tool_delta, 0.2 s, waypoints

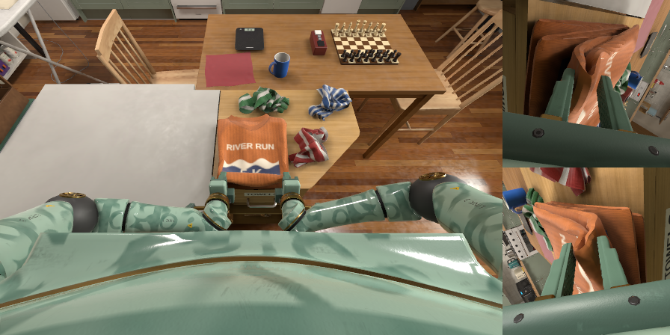R 121 651 286, 3 57 82, 2 82 -57, 26. L -96 650 286, 1 56 83, -2 -83 56, 26. Base. Head 0 63. Camera 1504, 0 89 45, 100 0 0

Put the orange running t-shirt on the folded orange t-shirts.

R500499500499500500500 L501500500500500500500 B501500500
